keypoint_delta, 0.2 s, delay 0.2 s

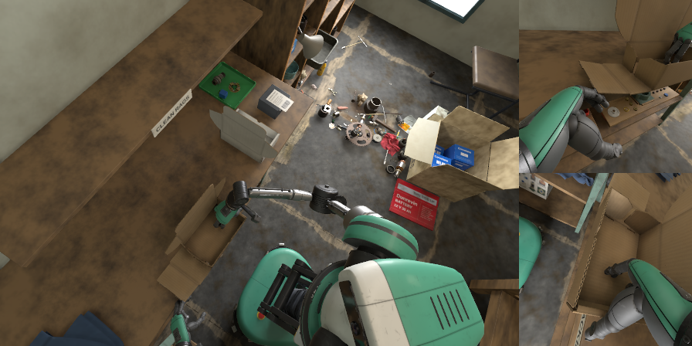R 29 1130 256, 22 95 20, -73 30 -62, 96, tips 15 -9 124, 23 103 125, 5 107 125, -10 40 66, -21 39 59. L -92 1172 -80, 43 72 54, 74 5 -67, 66, tips 15 -6 125, 23 -87 125, 6 -86 125, -10 -40 66, -21 -39 60. Base. Camera 1965, 12 92 37, 99 -13 0

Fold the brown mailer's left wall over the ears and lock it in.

R497511499505494502507501503t500498499i500502500m500517496r500500500l500500500 L517430531506497496501499504t500500500i500500500m500499500r500500500l500500500 B500500500
